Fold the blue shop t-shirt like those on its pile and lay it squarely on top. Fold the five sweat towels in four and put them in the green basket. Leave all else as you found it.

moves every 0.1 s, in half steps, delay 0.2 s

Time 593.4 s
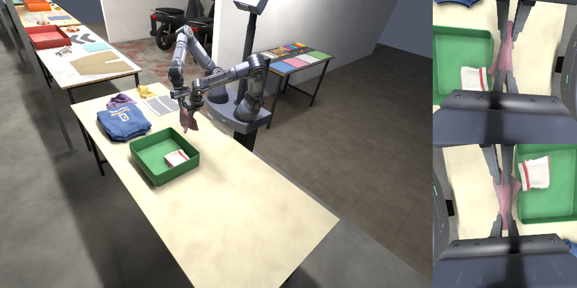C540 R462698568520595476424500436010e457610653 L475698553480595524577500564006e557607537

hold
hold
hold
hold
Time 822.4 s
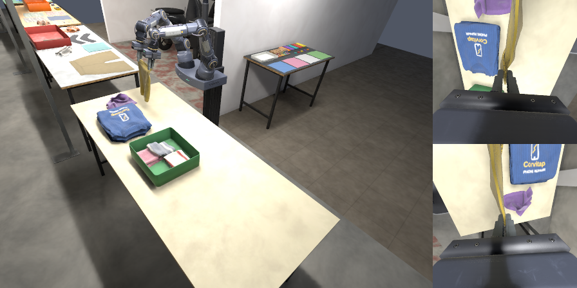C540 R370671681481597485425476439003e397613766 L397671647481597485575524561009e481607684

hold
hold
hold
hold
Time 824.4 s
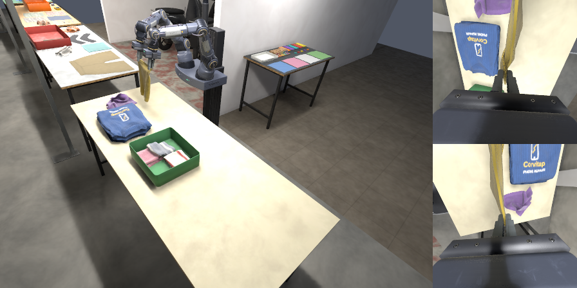C540 R370671681481597485425476439003e397613767 L397671647481597485575524561009e481607684

hold
hold
hold
hold
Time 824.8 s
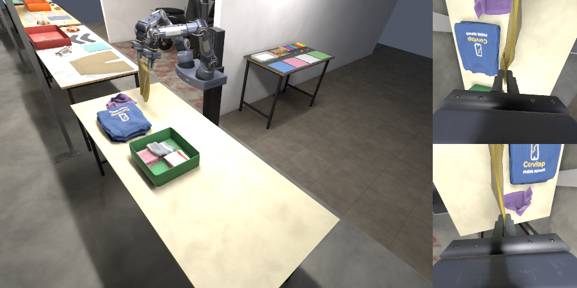C540 R370671681481597485425476439003e397613767 L397671647481597485575524561009e481607684

hold
hold
hold
hold
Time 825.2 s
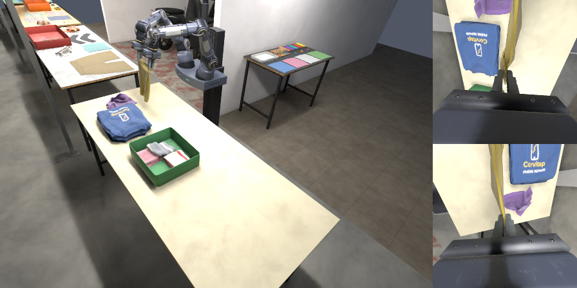C540 R370671681481597485425476439003e397613767 L397671647481597485575524561009e481607684

hold
hold
hold
hold
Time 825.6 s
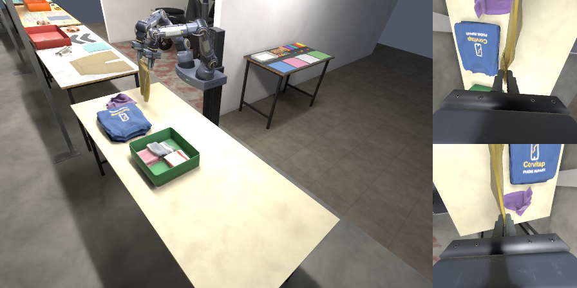C540 R370671681481597485425476439003e397613767 L397671647481597485575524561009e481607684

hold
hold
hold
hold
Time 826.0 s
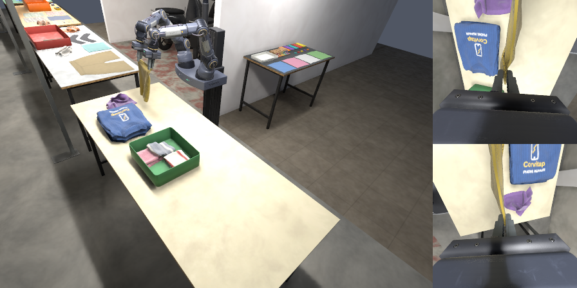C540 R370671681481597485425476439003e397613767 L397671647481597485575524561009e481607684

hold
hold
hold
hold
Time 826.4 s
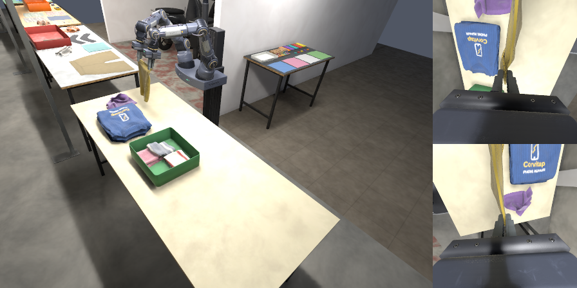C540 R370671681481597485425476439003e397613767 L397671647481597485575524561009e481607684

hold
Le493496512
hold
R498502499 L500500500e490496510
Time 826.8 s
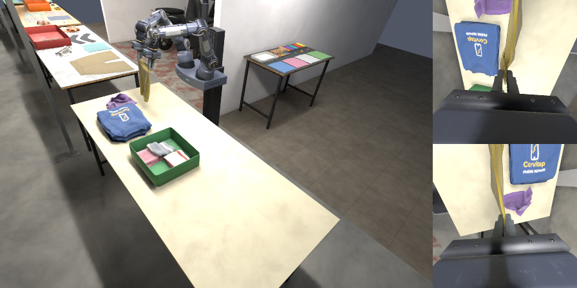C540 R370671681481597485425476439003e397613767 L397671647481597485575524561009e481607684

R497504495 L499504494
R493512489 L496510486
R490516484 L493516479
R486524479 L493522474
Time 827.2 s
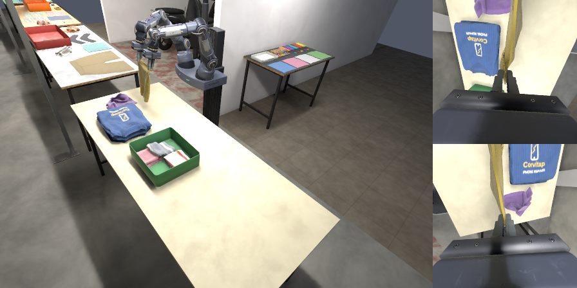C540 R370672680481597485425476439003e397614766 L397671646481597485575524561009e480606686

R486530479 L492526471
R489536481 L494534475
R490538487 L495538481
R495542496 L500540490
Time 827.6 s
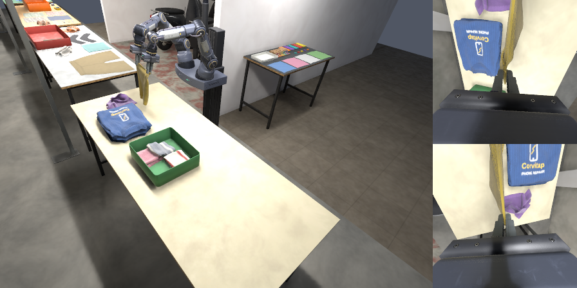C540 R367677675482597485425476438003e396618761 L395676640481597486575524561009e477609683

R500542503 L502540497
R505542509 L506542505497502500500
R508542512 L509544507
R518532519499502502500 L517534514
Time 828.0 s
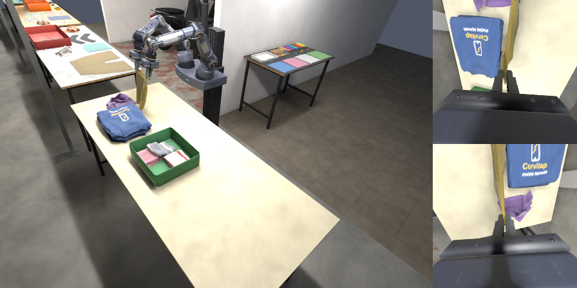C540 R366686673481597485425476439003e395621758 L395685638481597486575524561009e475611681

R527522527 L528524522499498502500
R535514530499500502500 L536516529
R536512531499500502500 L538512530499500502500
R532514530499500502500e501484521 L534514527
